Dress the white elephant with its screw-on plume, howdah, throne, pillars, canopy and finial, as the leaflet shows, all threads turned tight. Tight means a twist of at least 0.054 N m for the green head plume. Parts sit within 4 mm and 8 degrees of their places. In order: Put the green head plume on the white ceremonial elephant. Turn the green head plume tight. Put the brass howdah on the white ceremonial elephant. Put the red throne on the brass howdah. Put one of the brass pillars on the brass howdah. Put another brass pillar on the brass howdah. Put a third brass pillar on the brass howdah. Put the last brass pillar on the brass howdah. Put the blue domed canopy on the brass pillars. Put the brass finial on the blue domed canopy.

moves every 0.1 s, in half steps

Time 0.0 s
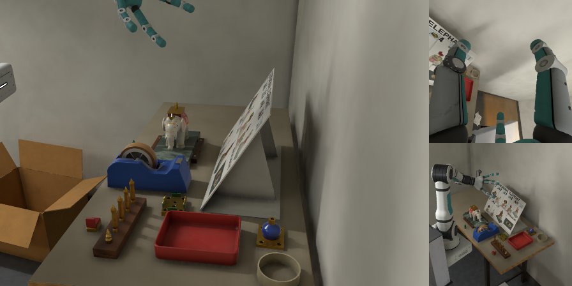C524 R473522477575529441442486420158t500410647i585472647m553573647r447573647l415472647e362447459

R497498497
R497508500504502502500t500504500i496501500m498497500r502497500l504501500
R494524503510504505500t500507500i493502500m496494500r504494500l507502500
R490544507517508509500t500510500i491503500m494492500r506492500l509503500
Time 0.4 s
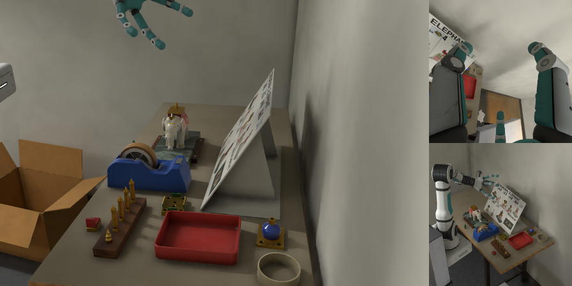C524 R473526478573534441441488420152t500416647i580474647m549568647r451568647l420474647e363447460

R483560511524512514500t500510500i491503500m494492500r506492500l509503500
R477570516528514518500t500508500i491503500m494492500r506492500l509503500
R474574522531516518500t500506500i490503500m494492500r506492500l510503500
R472576526532518517500t500505500i490504500m494491500r506491500l510504500
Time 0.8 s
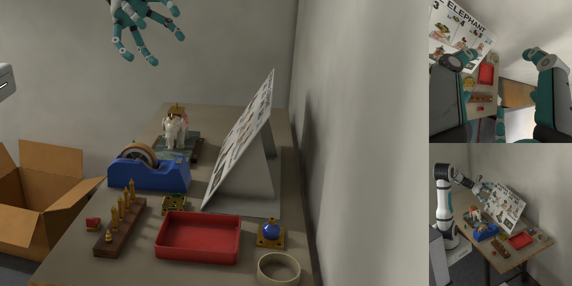C524 R467543482560555442432497426128t500427647i568478647m542558647r458558647l432478647e367449463

R469574529532518517500t500506500i490504500m494491500r506491500l510504500
R468570533532520517500t500507500i490503500m494491500r506491500l510503500
R466568537533522515500t500507500i489503500m493491500r507491500l511503500
R466566540533522515500t500508500i489503500m493491500r507491500l511503500
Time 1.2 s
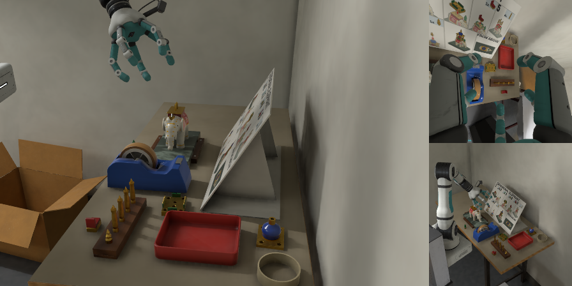C524 R460560491544574450421505438104t500435647i555482647m534547647r466547647l445482647e371451468

R465562541533522515500t500508500i489504500m493491500r507491500l511504500
R465558544532524514500t500509500i489504500m493491500r507491500l511504500
R464554550532526514500t500508500i489504500m493491500r507491500l511504500
R466552554532528514500t500509500i489503500m493491500r507491500l511503500
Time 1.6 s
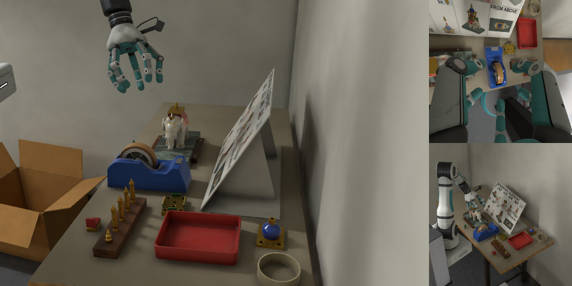C524 R452574503527589463410509457079t500446647i542486647m526536647r474536647l458486647e376453472

R466550554531528512500t500510500i489503500m493490500r507490500l511503500
R468546557531528512500t500511500i489503500m493490500r507490500l511503500
R468544560531530512500t500511499i489504499m493490499r507490499l511504499
R471540563531532512500t500511499i489504499m493491499r507491499l511504499
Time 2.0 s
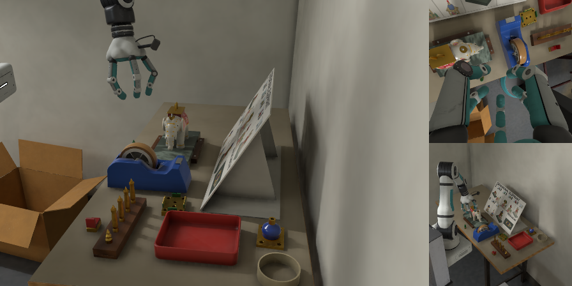C524 R445583515514596477403508477054t500458647i530490647m518526647r482526647l470490647e380456476

R474534563529532511500t500511500i494502500m497495500r503495500l506502500
R478528556527530511500t500511500i495502500m497496500r503496500l505502500
R484522548522526509500t500511500
R489516535517520506500t500503499i494502498m496495498r504495498l506502498
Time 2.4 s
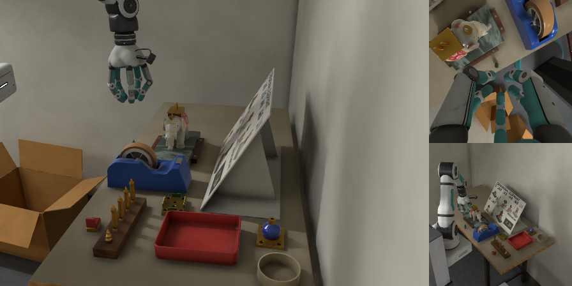C524 R440591529502600496400502503033t500474647i523493647m514519647r486519647l477493647e384459480

R491510525513514505500t500511494i481506490m489484490r511484490l519506490
R494506514508510503500t500502500i500500501m501500500r499500500l500500501
Rt500502499i498500499m499498499r501498499l502500499
R497498497500500500500t500508497i491503495m494492495r506492495l509503495
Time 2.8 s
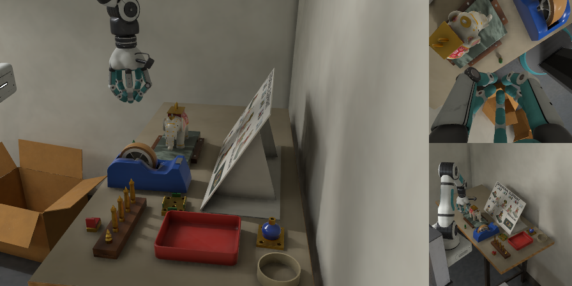C524 R440593532500600500400500509021t500478644i515495644m510513643r490513643l485495644e385460481

Rt500499502i506498502m503505503r497505503l494498502
Rt500498502i503499502m502503502r498503502l497499502
Rt500495504i510497505m506509505r494509505l490497505
Rt500498501
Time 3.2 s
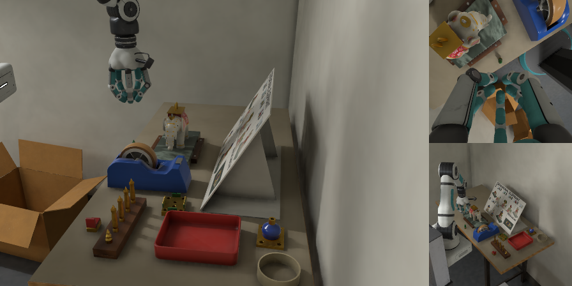C524 R439592532500600500400500509026t500477646i519494646m512516646r488516646l481494646e385460481

R497496497
hold
Ri501500500l499500500
R497498497
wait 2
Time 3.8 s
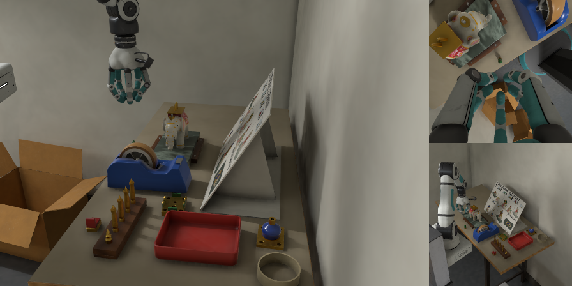C524 R439592532500600500400500509030t500477646i522493647m513519647r487519647l478493647e385460481

R497506497e500510500
R499520499e500524500
R499534499e501536501
R499544499e503542503
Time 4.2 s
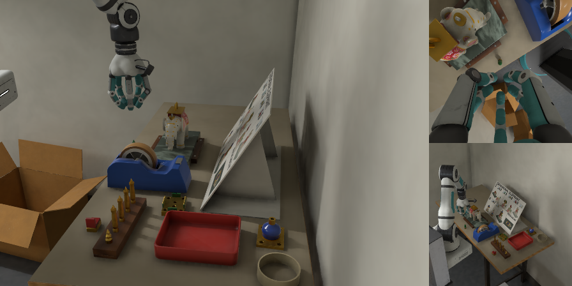C524 R439598532500600500400500509030t500477646i522493647m513519647r487519647l478493647e385465481

R497548497e504546504
R497546497e503544503
R499540499e501542501
R499536499e500540500
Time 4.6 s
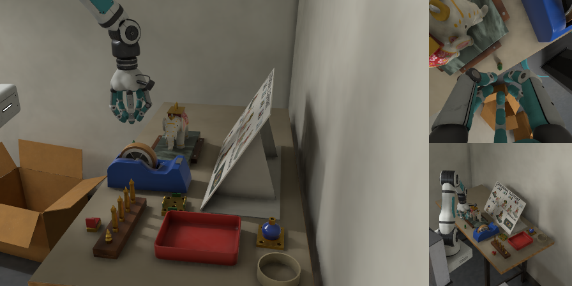C524 R439609532500600500400500509030t500477646i522493647m513519647r487519647l478493647e385474482

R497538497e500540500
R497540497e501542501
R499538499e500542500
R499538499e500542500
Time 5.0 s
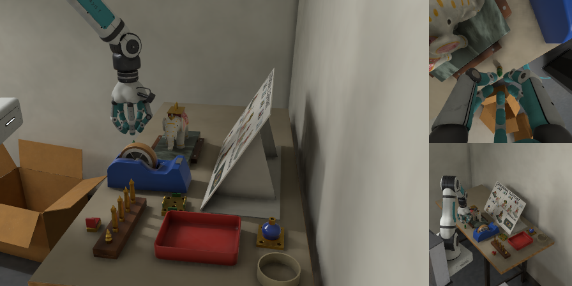C524 R439618532500600500400500509030t500477646i522493647m513519647r487519647l478493647e385483482

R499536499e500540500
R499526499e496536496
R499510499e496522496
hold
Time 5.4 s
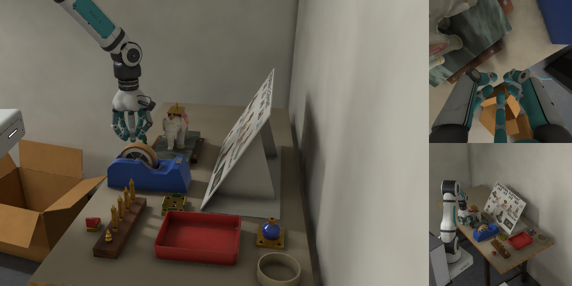C524 R439623532500600500400500509030t500477646i522493647m513519647r487519647l478493647e384491481

hold
hold
hold
R499484499500506500500
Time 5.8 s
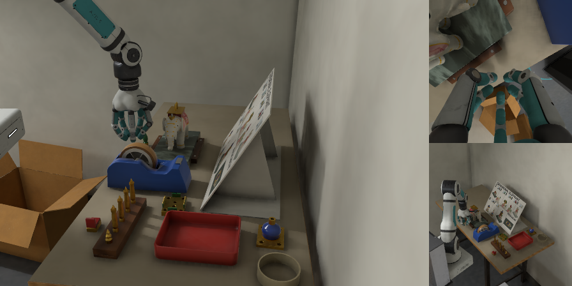C524 R439623532500600500400500510030t500477646i522493647m513519647r487519647l478493647e385491481

R500466500500514500500
R503452506501524499500
R505448514500534500500
R509464527500536500500
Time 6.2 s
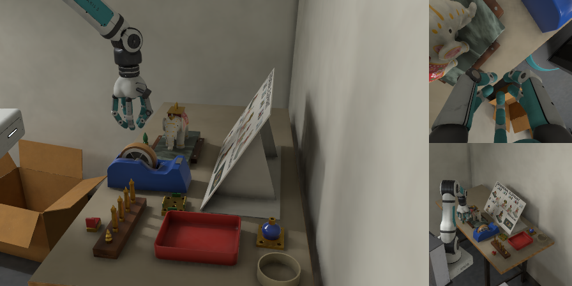C524 R440612535500600500405500530030t500477646i522493647m513519647r487519647l478493647e381488478

R514490539500536500500
R517514544500538500500
R516530543500536500500
R513534534500528500500
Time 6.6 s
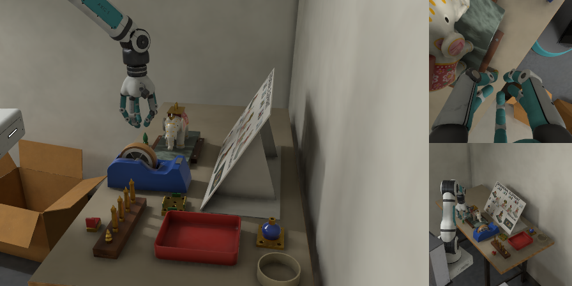C524 R444617545500600499416500555030t500477646i522493647m513519647r487519647l478493647e386493485

R509530524501522499500
R505524514501512499500
R503518506503504500500
R500512500501502501500
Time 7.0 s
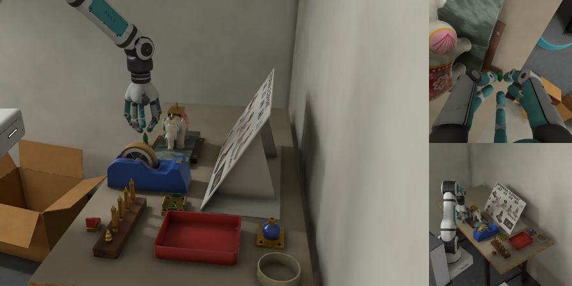C524 R446622548500600500421500562030t500477646i522493647m513519647r487519647l478493647e389497489

R499506499
hold
hold
hold
R499506499
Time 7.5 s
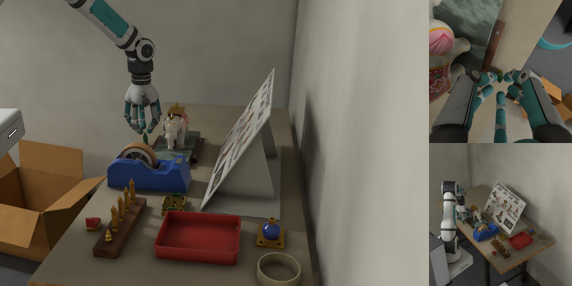C524 R446623548499600500421500562030t500477646i522493647m513519647r487519647l478493647e390498490

R499516499500500497500
R499522499
R497524500
R499524501
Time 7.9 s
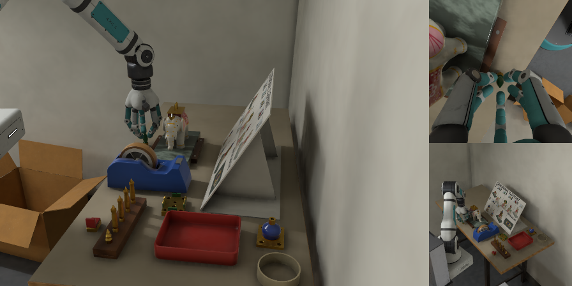C524 R446628548501600500421501562030t500477646i522493647m513519647r487519647l478493647e391500491

R499520499t500501500i498501500m499498500r501498500l502501500
R499514499t500504500i495502500m497495500r503495500l505502500
R499508499
R499504499t500504501i495502500m497495500r504495500l505502500
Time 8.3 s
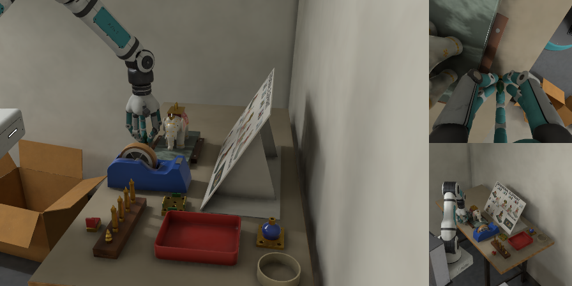C524 R446632548501600500421501562023t500480646i518494647m511515647r489515647l482494647e392501493

Rt500504501i495502500m496495500r504495500l505502500
Rt500505500i495501500m496495500r504495500l505502500
Rt500506499i494501499m496495499r504495499l506502499
Rt500502499i498501499m498498499r502498499l502500499
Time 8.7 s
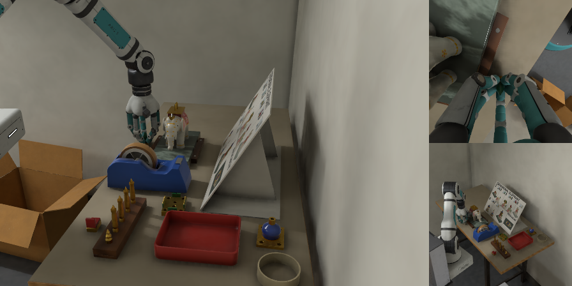C524 R446632548501600500421501562013t500484647i514495648m508511648r492511648l486496648e392502493

Rt500505497i493502496m495494495r505493495l507502496
Rt500509495i488504492m492489492r508489492l512504492
Rt500511494i485505491m491487490r509487490l515505491
Rm491488491r509488491
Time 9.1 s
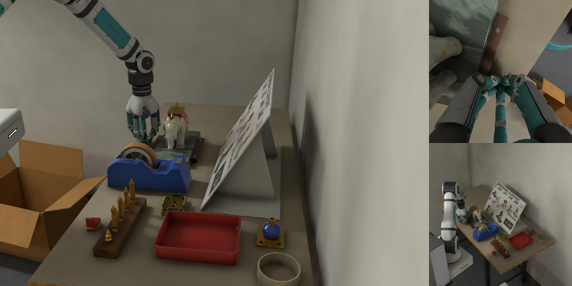C524 R446632548501600500421501562011t500485647i513496647m507510647r493510647l487496647e392502493

Rl514504492
R499494499
R499476499500496500500
R499454496500488500500
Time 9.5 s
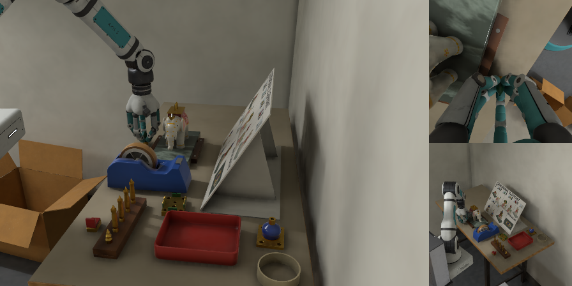C524 R446630548500600500421501561011t500485647i513496647m507510647r493510647l487496647e392501492

R500432494501478499500
R504418493500468500500
R509412489500460500500
R515412484500454500500
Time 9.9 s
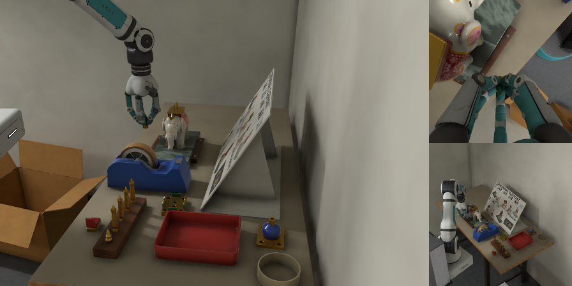C524 R447616547501600500410501544011t500485647i513496647m507510647r493510647l487496647e387494486

R522414479499452501500
R528420474499452501500
R536426466500452500500
R544432456500454500500
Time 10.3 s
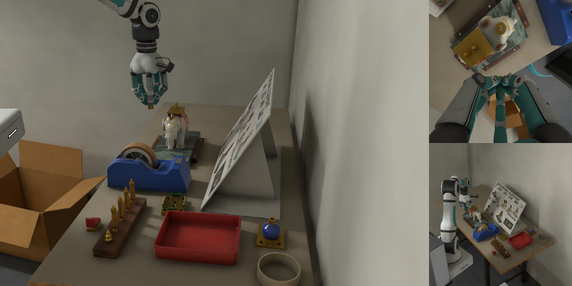C524 R454596541501600500400501504011t500485647i513496647m507510647r493510647l487496647e384490479

R553446448499458501500
R560464444499464501500
R558490445500474500500i486504492m492489493
R548510455500482500500
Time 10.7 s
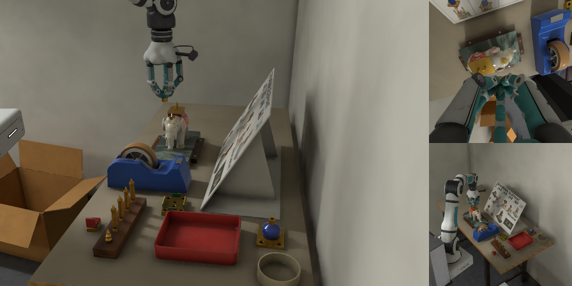C524 R466588530500600500403500477011t500485647i513496647m507510647r493510647l487496647e388490475

R528522471499488499500
R510524488500494497500
R502516496
R497508497500500500500
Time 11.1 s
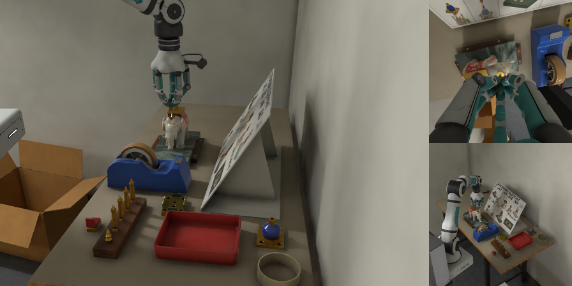C524 R471593526500600500404500472011t500485647i513496647m507510647r493510647l487496647e391491475

R497504497
R499500499
Rm492488492
hold
hold
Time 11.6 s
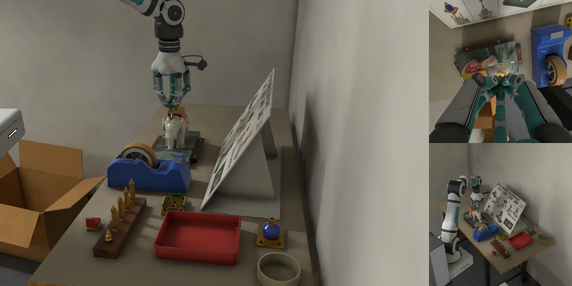C524 R471594526500600500404500472011t500485647i513496647m507510647r493510647l487496647e391492475

R497502497
R497508497
R499508499
R499506499
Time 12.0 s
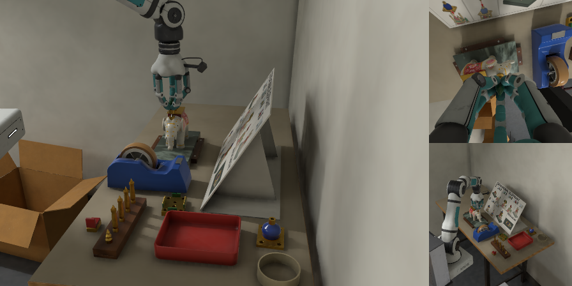C524 R471595526500600500404500472011t500485647i513496647m507510647r493510647l487496647e392492475

R497504497
R497506497
R499506499
R499506499
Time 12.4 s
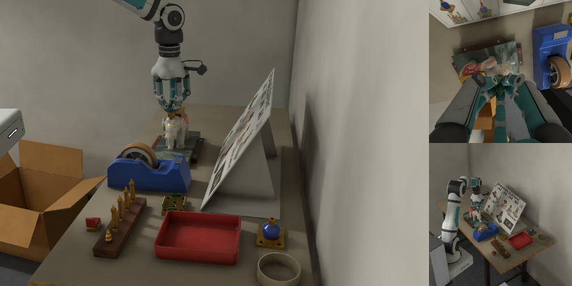C524 R471597526500600500404500472011t500485647i513496647m507510647r493510647l487496647e392492476

hold
hold
R499500499500542500500
R499500499500586500500
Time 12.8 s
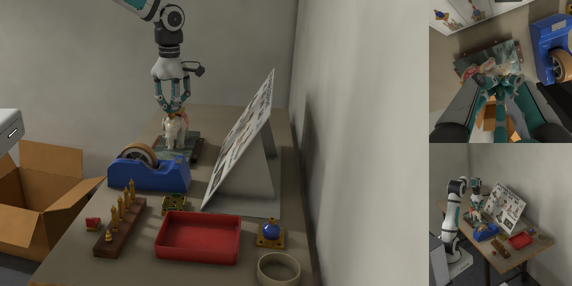C524 R470597526500600500401500484011t500485647i513496647m507510647r493510647l487496647e392493476

R500500497500602500500
R499500496500604500500
R499500496500604500500
R499500496500604500500
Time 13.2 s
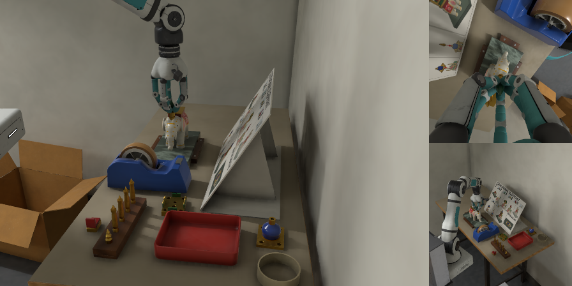C524 R471597526500600500425500566011t500485647i513496647m507510647r493510647l487496647e392493476

R499500496500602500500
R499500496500602500500
R499500496500604500500
R497500494500604500500
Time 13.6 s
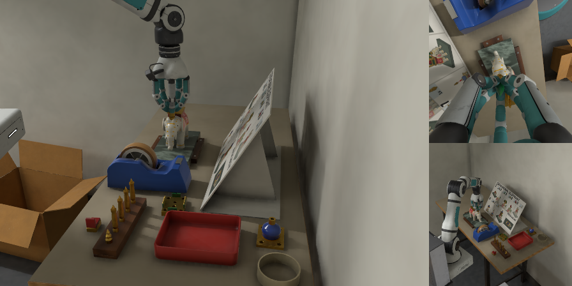C524 R471597527500600500494500600011t500485646i513496646m507510647r493510647l487496647e392492476

R496500496499604501500
R496500496499604501500
R496502496500602500500
R496502496500602500500
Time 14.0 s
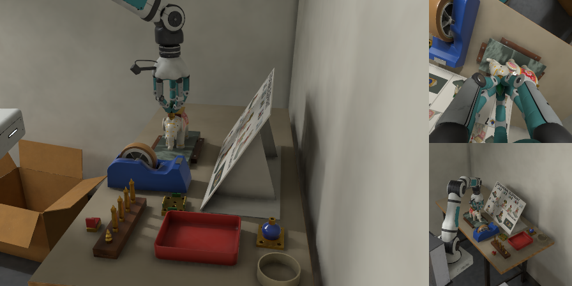C524 R471597526500600500566500575011t500485646i513496646m507510647r493510647l487496647e392493476

R496500496500604500500
R496500496500604500500
R496500496501602501500
R496500496501602501500
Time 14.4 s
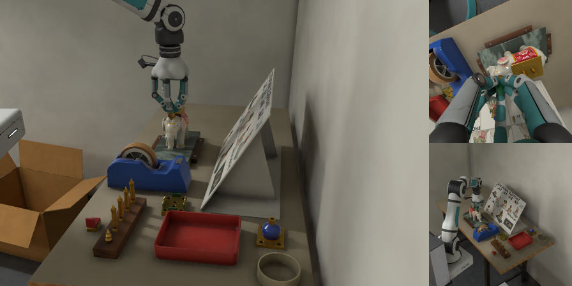C524 R471597526500600500600500507011t500485646i513496647m507510647r493510647l487496646e392493476

R494502497500604500500
R494502497500604500500
R494500497500604500500t500509495m492488491r507487492l514503492
R494500497501604501500
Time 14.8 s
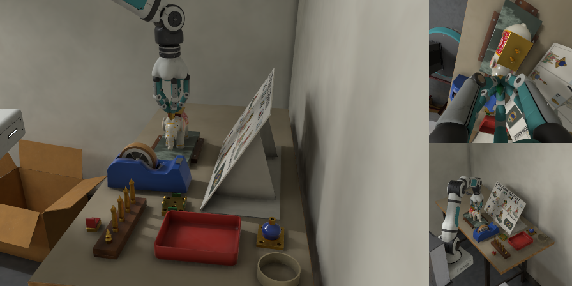C524 R471597526500600500575500434011t500485646i513496647m508510647r493510647l487496646e392492476

R496500498501602501500
R496500498500602500500
R496500498500604500500
R496500498500604500500
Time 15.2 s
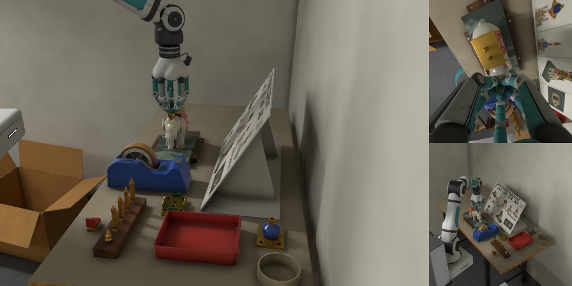C524 R471597526500600500506500400011t500485646i513496647m508510647r493510647l487496646e392492476

R496500498500602500500i488504493m492489493r507489493l513503493
R497500500500602500500t500504498i494502497m497495497r503495497l506501497
R497500500500602500500t500500499i500501500m500501500r500501500l500501500
R499500499500576500500t500499500i501500500l499500500
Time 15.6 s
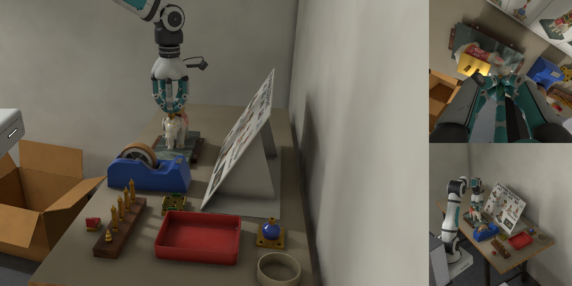C524 R471597526500600500442500419013t500484647i514496647m508511647r493511647l486496647e392493476

R499502499500534500500m500500499r499500500
Rt500499500i501500500m500500499r499500500l499499500
Rt500498500i502499500m501501500r498501500l498499500
Rt500496500i503499499m502503500r498503499l497498499
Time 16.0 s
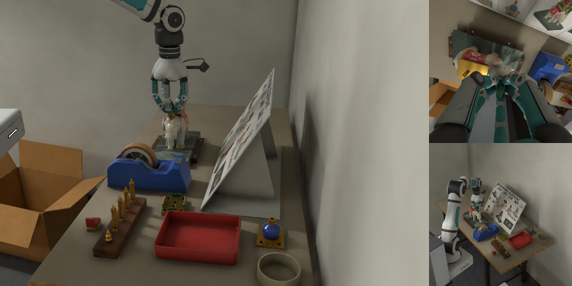C524 R471598526500600500430500428016t500483647i516496647m509512647r491512647l485496647e393493476

R497498497500496500500t500498500m502503500r498502499
R497496497500460500500i502499500m502503500r498502500l498499500
R499496499501420499500r498502500
R499498499501402499500
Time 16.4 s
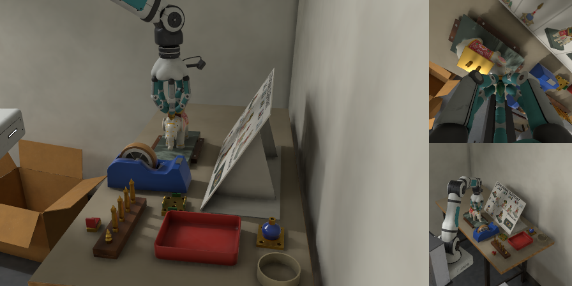C524 R471598526500600500464500407022t500481647i518494646m511515647r489515647l482494646e392493476

R497498497500398500500r500501500
R499496499500396500500
R499496499500396500500
R499498499500398500500
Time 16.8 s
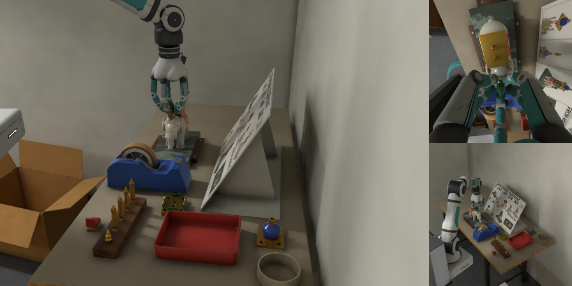C524 R471598526500600500542500409023t500481647i518494647m511516647r489516647l482494646e392493476

R497498497500398500500
R497498497500398500500
R499498499500398500500
R499498499500396500500
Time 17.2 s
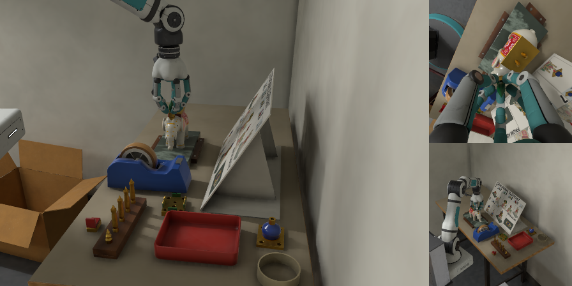C524 R471598526500600500594500466023t500481647i518494647m511516647r489516647l482494646e392493476

R499496499500396500500
R499496499500398500500
R500498497500398500500
R497498497500398500500
